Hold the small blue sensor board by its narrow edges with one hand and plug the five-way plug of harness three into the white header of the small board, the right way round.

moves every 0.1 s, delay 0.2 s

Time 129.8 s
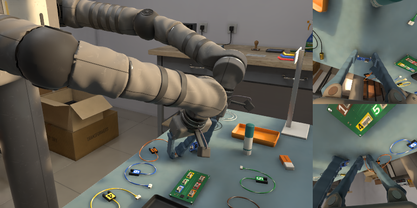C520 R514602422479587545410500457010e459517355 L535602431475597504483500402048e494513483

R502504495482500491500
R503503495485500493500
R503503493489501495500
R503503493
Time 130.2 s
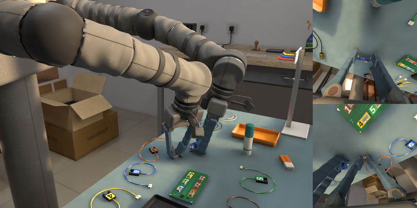C520 R514603421489597522410500457010e462508357 L535602431475597504483500402048e494513483

R502501494497500498500
R502490495
R503478498499496498500
R505474506497484494500
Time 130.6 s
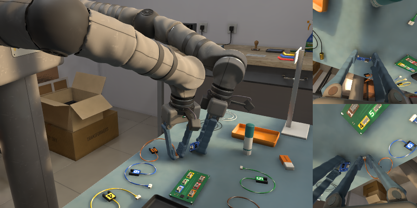C520 R515603420494599513410500457010e463505359 L535602431475597504483500402048e494513483

R508481512495472489500
R511490517493463486500
R513494517491460485500
R512497518489460485500
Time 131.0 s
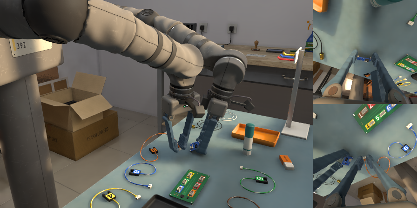C520 R517596421499600509418505443010e463499360 L535602431475597504483500402048e494513483

R512497517488461486500
R511500515488465488500
R512502513490471491500
R510508508493481494500
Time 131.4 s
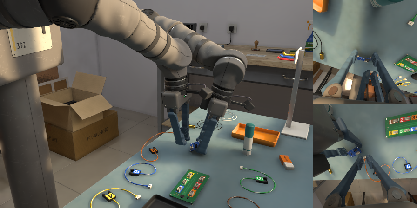C520 R521595427515599500456507410010e466494367 L535602431475597504483500402048e494513483

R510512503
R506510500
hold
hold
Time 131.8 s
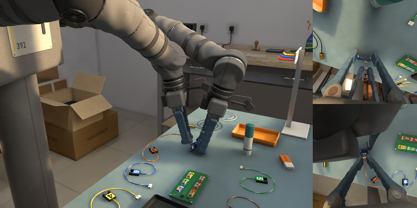C520 R525597430524597496482500402010e467493374 L535602431475597504483500402048e494513483

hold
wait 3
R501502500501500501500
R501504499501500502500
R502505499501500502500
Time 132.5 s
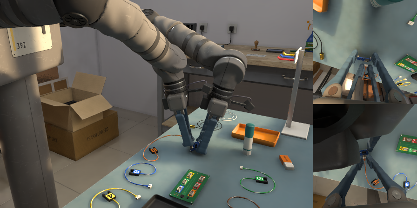C520 R526598430524597496483500402010e467494374 L535602431475597504483500402048e494513483

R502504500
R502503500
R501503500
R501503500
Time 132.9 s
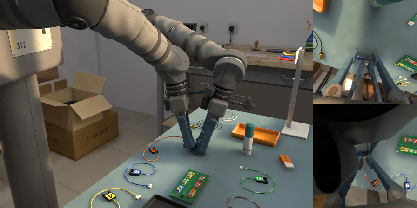C520 R526600430522597497483501402010e468495374 L535602431475597504483500402048e494513483

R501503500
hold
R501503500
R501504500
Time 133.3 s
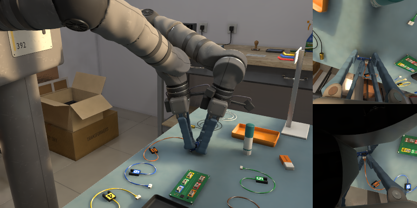C520 R527600430522597497483501402010e468496374 L535602431475597504483500402048e494513483

R502505500
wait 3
R500502500
R499500500
R497499500501501503500
R496499501501502506500
hold
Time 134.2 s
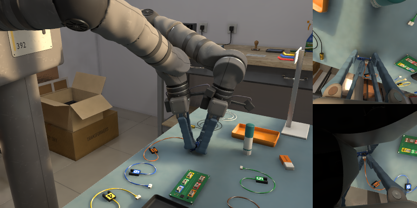C520 R527600430522597497483501402010e468496374 L535602431475597504483500402048e494513483

R499499501501501503500
hold
hold
hold
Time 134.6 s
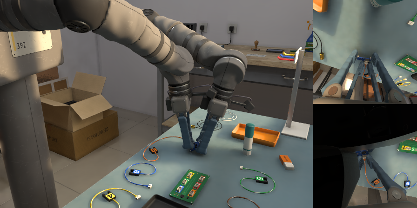C520 R526600430517599497481501402010e468497375 L535602431475597504483500402048e494513483

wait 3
R500501500
R501502499
hold
R501502499
R501502500
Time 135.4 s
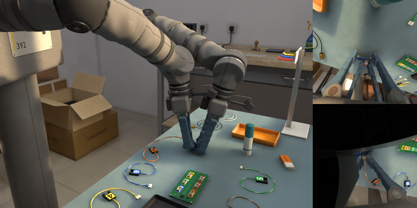C520 R526600430517599498481501402010e468497375 L535602431475597504483500402048e494513483

R501502500
R501503500
R501504500
hold
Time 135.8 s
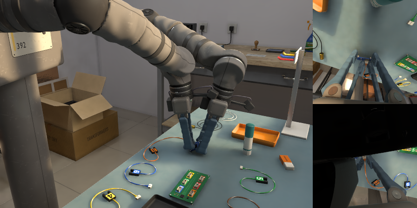C520 R526601430517599498480501402010e468497375 L535602431475597504483500402048e494513483

hold
R500502500
R499501500
R499500500
hold
R499501500
hold
R500503500
hold
